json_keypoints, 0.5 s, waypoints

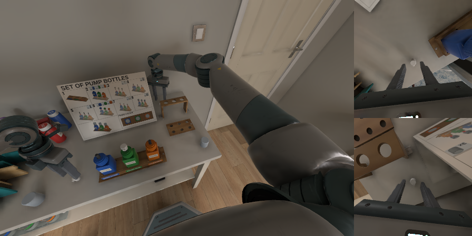R 815 -130 854, -1 0 -100, 53 85 -1, 52. L 446 344 855, -12 6 -99, -47 -88 0, 50. Base. Camera 154 -24 1381, 64 -22 -74, -32 -95 1
{"right": {"points": [816.1, -129.9, 973.8, 795.9, -160.8, 854.0, 834.3, -99.5, 853.5]}, "left": {"points": [461.1, 336.5, 974.3, 430.1, 313.3, 855.5, 462.7, 374.9, 855.4]}, "base": [0.0, 0.0, 0.000]}

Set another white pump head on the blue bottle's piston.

{"right": {"points": [816.2, -130.2, 973.5, 796.1, -161.1, 853.7, 834.4, -99.8, 853.3]}, "left": {"points": [459.5, 336.2, 939.5, 428.2, 313.3, 820.7, 461.3, 374.6, 820.6]}, "base": [0.1, 0.0, 0.000]}
